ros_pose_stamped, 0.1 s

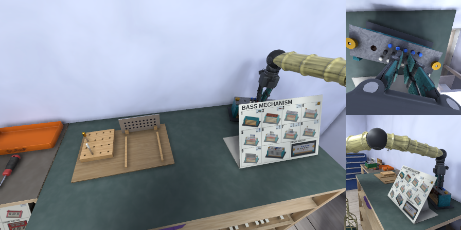R 872 -593 145, 1 -5 -100, -23 -97 4, 15. Base. Head -5 41. Camera 135 -9 693, 75 -7 -65, -9 -100 0
pose: {position: {x: 0.8725, y: -0.5928, z: 0.1453}, orientation: {x: 0.993, y: -0.116, z: 0.010, w: 0.022}}
gripper: {position: 0.0152}
base: {forward: 0.0000, left: 0.0000, turn_left: 0.000}
head: {pan: -0.091, tilt: 0.712}

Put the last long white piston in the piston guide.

pose: {position: {x: 0.8671, y: -0.5691, z: 0.1574}, orientation: {x: 0.993, y: -0.111, z: 0.010, w: 0.022}}
